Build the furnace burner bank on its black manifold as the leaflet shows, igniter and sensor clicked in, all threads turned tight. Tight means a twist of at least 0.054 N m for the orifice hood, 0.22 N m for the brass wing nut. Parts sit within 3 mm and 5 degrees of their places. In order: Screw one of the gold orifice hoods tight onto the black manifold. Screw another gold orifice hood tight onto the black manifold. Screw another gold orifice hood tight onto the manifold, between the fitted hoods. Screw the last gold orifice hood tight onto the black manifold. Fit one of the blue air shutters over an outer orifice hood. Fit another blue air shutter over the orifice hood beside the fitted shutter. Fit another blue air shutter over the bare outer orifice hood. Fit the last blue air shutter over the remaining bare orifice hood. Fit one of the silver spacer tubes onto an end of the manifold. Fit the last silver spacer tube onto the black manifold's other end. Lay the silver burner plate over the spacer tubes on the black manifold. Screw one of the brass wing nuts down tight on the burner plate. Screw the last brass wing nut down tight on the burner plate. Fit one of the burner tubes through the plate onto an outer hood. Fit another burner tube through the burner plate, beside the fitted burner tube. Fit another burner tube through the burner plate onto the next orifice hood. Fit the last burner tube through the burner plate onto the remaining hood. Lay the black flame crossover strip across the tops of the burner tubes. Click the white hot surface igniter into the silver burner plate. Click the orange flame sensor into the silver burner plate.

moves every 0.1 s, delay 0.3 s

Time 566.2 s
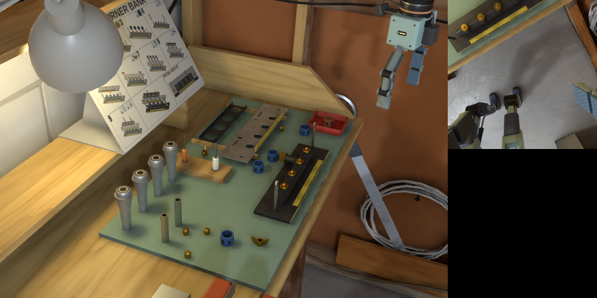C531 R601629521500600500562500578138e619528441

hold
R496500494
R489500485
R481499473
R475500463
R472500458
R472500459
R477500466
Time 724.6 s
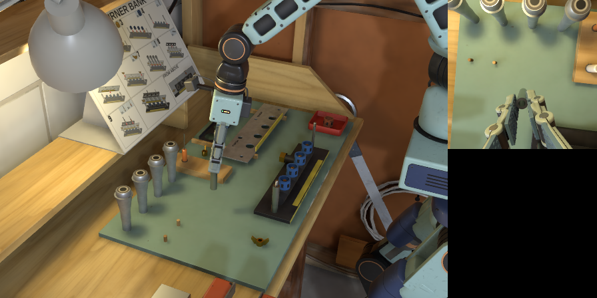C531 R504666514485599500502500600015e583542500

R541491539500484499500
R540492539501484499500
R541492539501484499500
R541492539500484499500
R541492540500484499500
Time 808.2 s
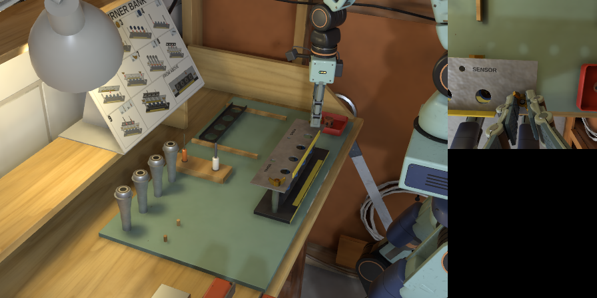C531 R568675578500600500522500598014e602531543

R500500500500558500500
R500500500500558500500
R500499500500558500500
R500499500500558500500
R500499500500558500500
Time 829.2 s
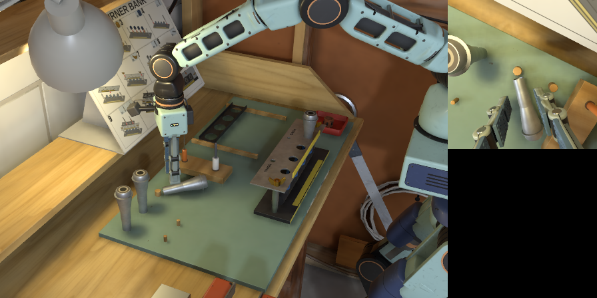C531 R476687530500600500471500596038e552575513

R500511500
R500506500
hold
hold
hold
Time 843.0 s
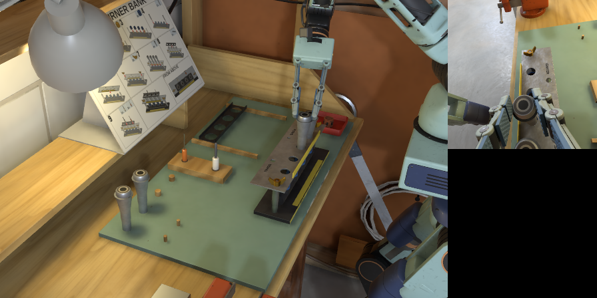C531 R557655553484569430402499521032e567553532

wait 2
R500502500
R500505500
R500506500
R500507500
hold
R500507501
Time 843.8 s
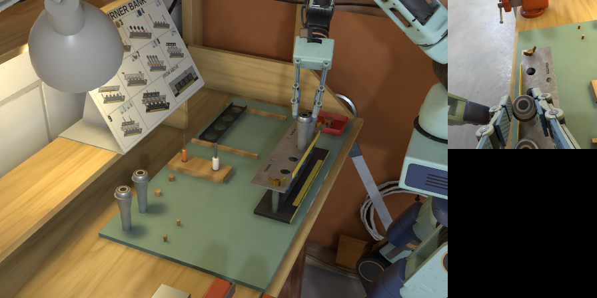C531 R557655553484569429402499521032e567553532

hold
hold
R500502501
R500498501
R500497501
hold
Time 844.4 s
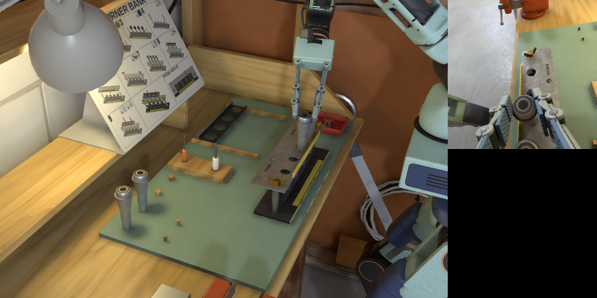C531 R557655552484568429402499521032e566553533

hold
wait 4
R500502500
R500505500
R500506500e494506501
R500507500
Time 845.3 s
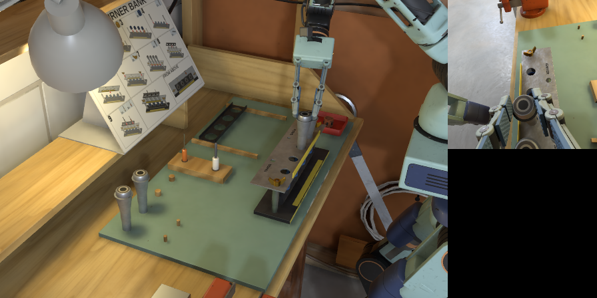C531 R557655553484569430402499521032e567552532

hold
R500507501
hold
hold
R500502501
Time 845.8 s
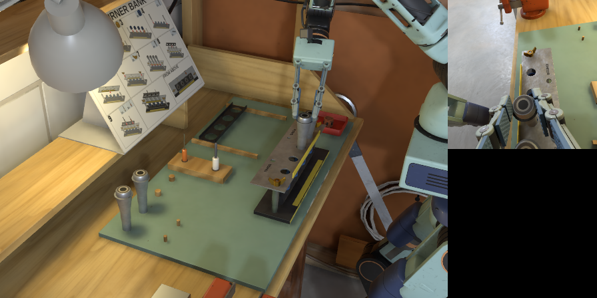C531 R557655552484568429402499521032e566554533

R500498501
R500497501
hold
hold
R500499500
hold
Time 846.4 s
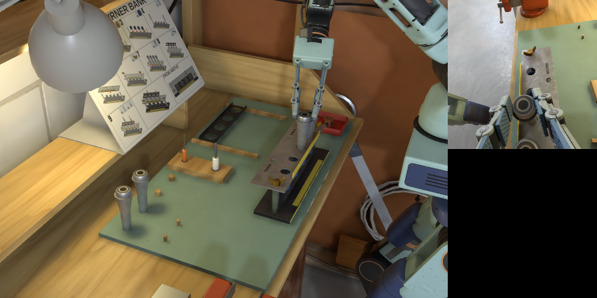C531 R557655553484569430402499521032e567553532

hold
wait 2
R500503500
R500505500
R500506500
R500507500
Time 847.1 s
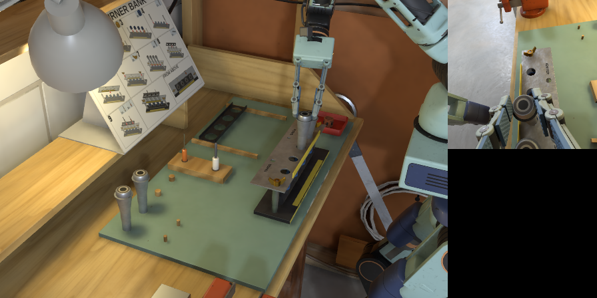C531 R557654553484569430402499521032e567552532

hold
R500507501
hold
hold
R500502502
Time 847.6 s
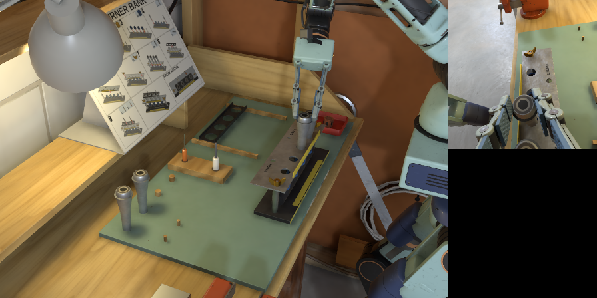C531 R557655552484568429402499521032e566553533

R500498502
R500497501
hold
hold
hold
hold
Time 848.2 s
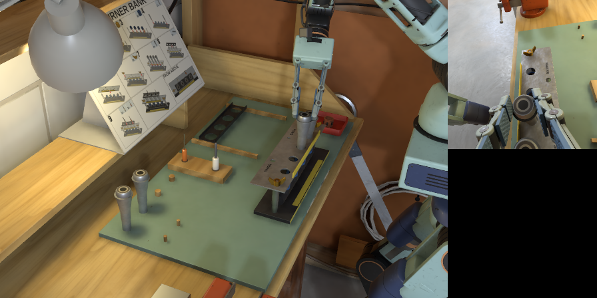C531 R556655553484569430402499521032e567553532

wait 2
R500502500
R500505500
R500506500
R500507501
hold
R500507501
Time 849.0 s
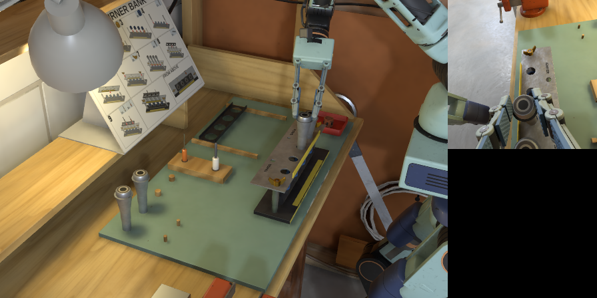C531 R557655553484569429402499521032e566553532

hold
hold
R500502501
R500498501
R500497501
hold
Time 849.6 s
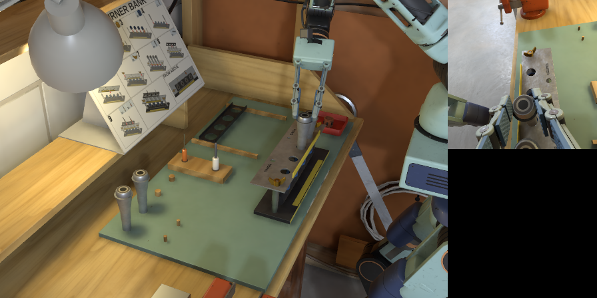C531 R557655553484568429402499521032e566553533

R501499500
hold
hold
hold
hold
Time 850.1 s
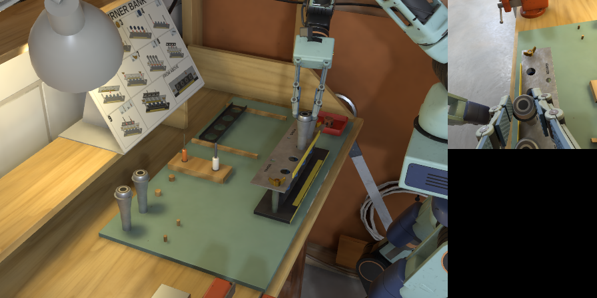C531 R557655553484569430402499521032e567552532

hold
R500502500
R500505501e495506500
R500506501
R500507501
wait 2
R499502500
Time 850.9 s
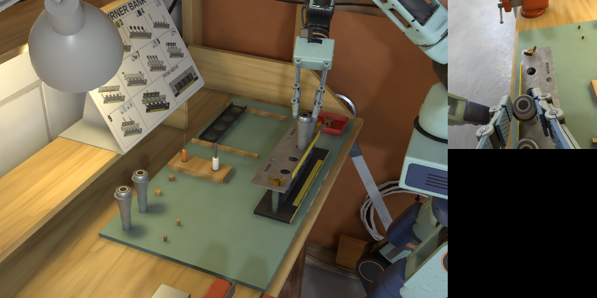C531 R557655553484569429402499521032e566554533

R500498500
R500497500
R500497501
hold
hold
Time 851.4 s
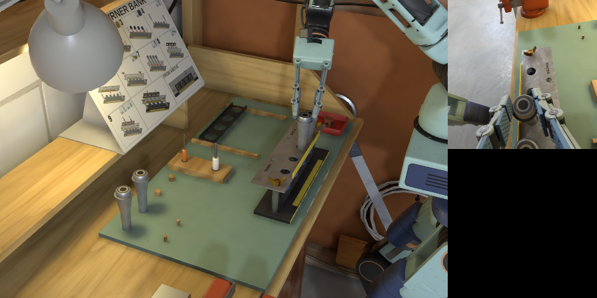C531 R557655553485569429402500521032e566553532

hold
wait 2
R499502499501500500500
R499504498502500499500
R499505498502500499500
R499506500
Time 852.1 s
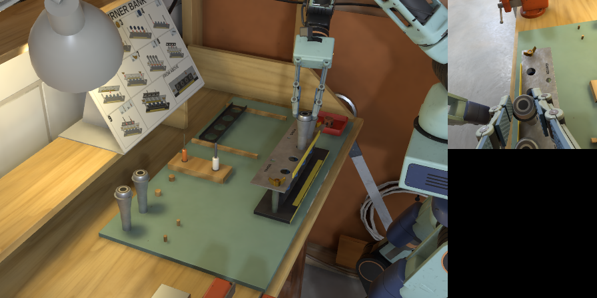C531 R557655553484569430402499521032e567553532

R500505501
hold
hold
hold
R500500500500500500500
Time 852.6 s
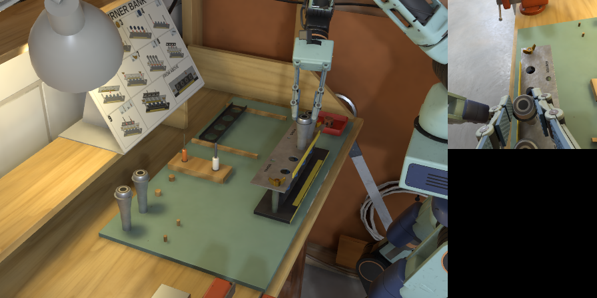C531 R556656552485570431402499521032e566553531

R500497500499500500500
R500496500
hold
hold
R500500500499500500500
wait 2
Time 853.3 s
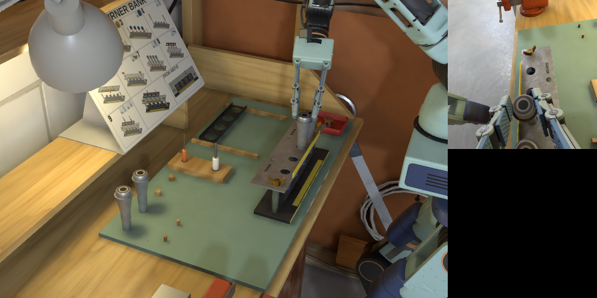C531 R556655552485570430402500521032e567553532

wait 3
R499501501
R499503502
R499504501
R500505500
R500504500
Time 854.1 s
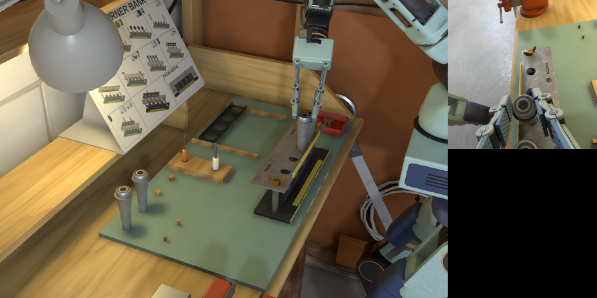C531 R556656553485569430402500521032e566553532

hold
hold
R500500501
R500497500
R500497500
hold
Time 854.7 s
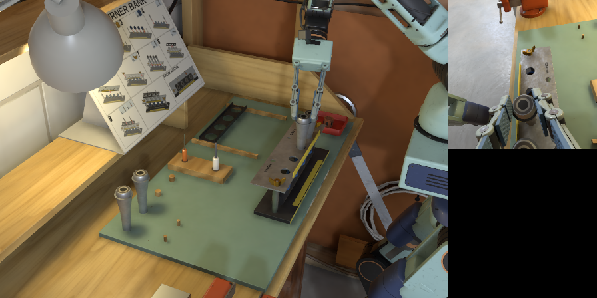C531 R556656553485569429402500521032e566554533

hold
hold
hold
hold
R501500500
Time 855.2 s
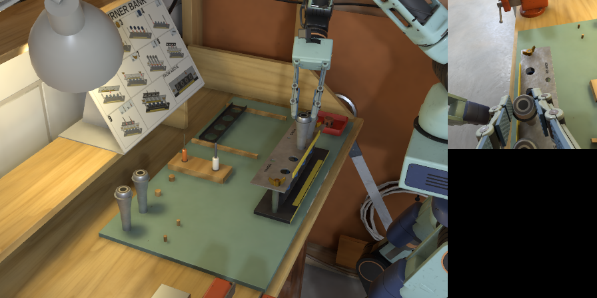C531 R556656553485569429402500521032e566553533

R502502499
R502504500
R501505500
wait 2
R500500500
R500497500e500500496
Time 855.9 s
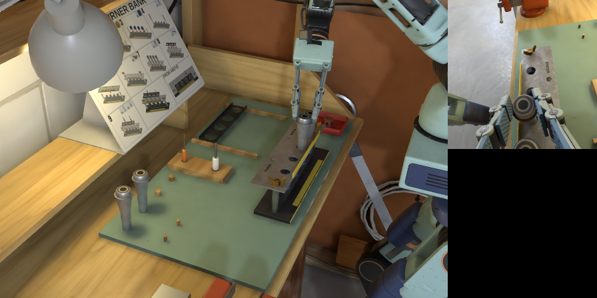C531 R557656553484569429402499521032e566553533

hold
R500498500
hold
hold
hold
hold
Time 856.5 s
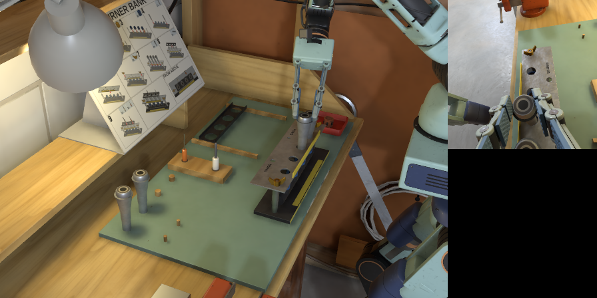C531 R557655553485569429402500521032e566553532

hold
hold
R499500501
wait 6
R500502500
R500503500
R500504500
R500504500
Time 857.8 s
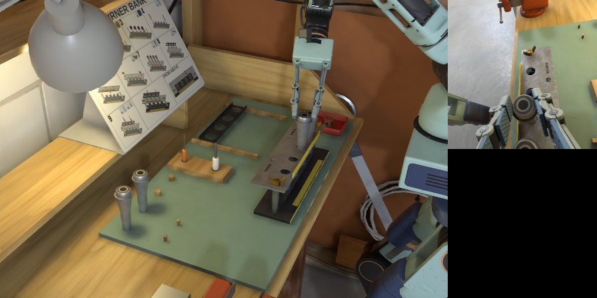C531 R556655553485569429402500521032e566553532

hold
hold
R500501500501500500500
R500498499502499500500
R500498499502493500500
R500498499501486500500
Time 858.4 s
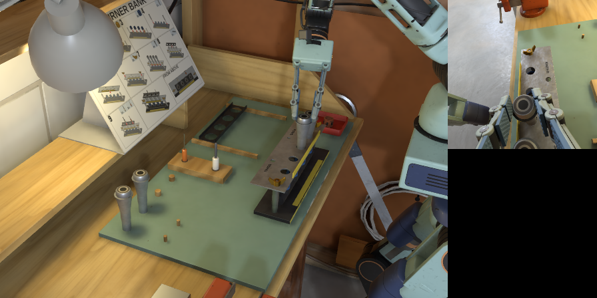C531 R556656553484569429402500521032e566554533

R499499500500483500500
R499500500500482500500
R499500500500483500500
R499500500499483500500e492509496
R499500500499483500500
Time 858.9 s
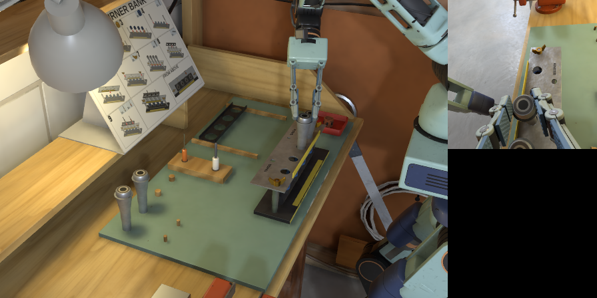C531 R556656552497570429400499504032e565554531

R499500500500483500500
R499500500500483501500
R499500499500483501500
R499500499500483500500
R499500500500485500500
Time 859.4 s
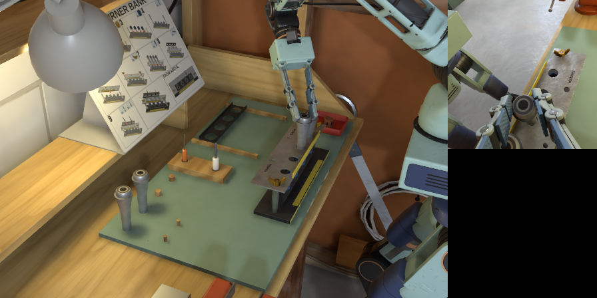C531 R556656552520570431404500471032e562559529

R499500500500490500500
hold
hold
hold
hold
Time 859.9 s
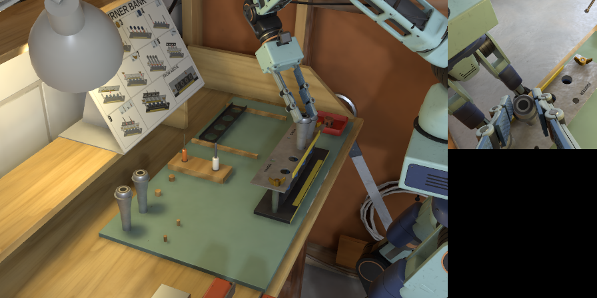C531 R555656552538570440416499446032e560560526

R501501500
hold
hold
hold
R500503500
R500505500
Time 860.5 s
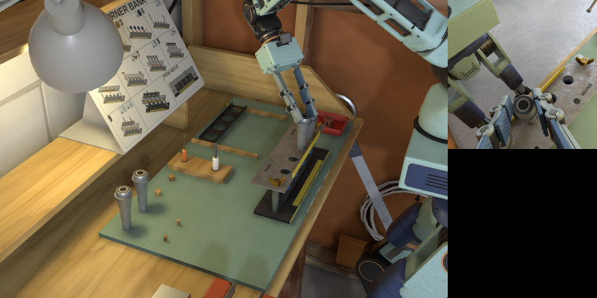C531 R555656552538570440416499446032e560560526

R500504501
hold
hold
R500501500
R500499500500500500500
R500498500
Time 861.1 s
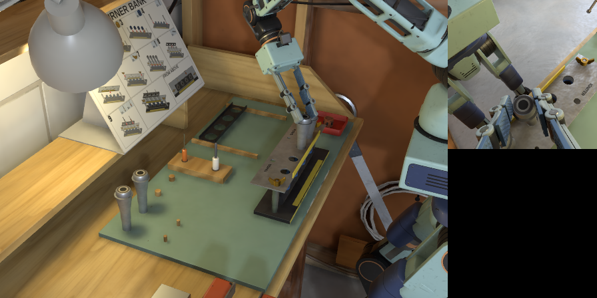C531 R555656552538570439416499446032e559561527

hold
hold
hold
hold
R500501499
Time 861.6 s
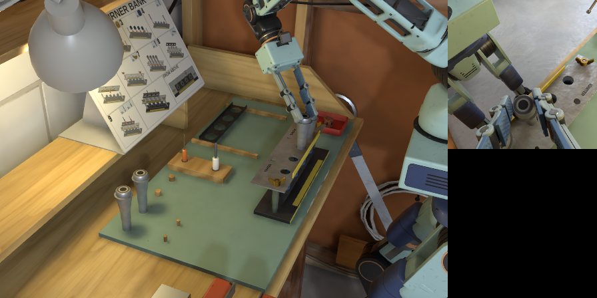C531 R555656552538570439416499446032e560561527

R500503499
R500505500
hold
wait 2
R501504500
R501509500
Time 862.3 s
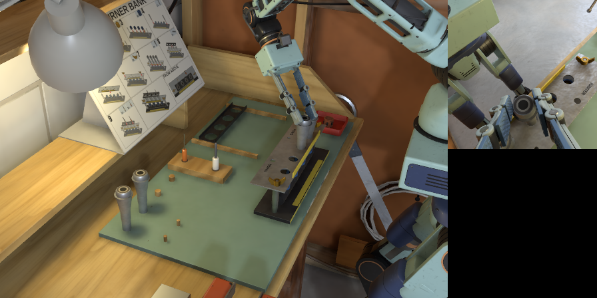C531 R555657552538569439416499446032e559561527

R500509500
R500507500
R500504500
Re497503498
hold
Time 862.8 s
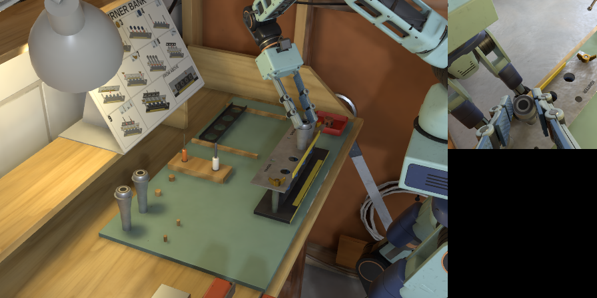C531 R555660552538569439416499446032e558563527

hold
R500501500500500500514
hold
hold
hold
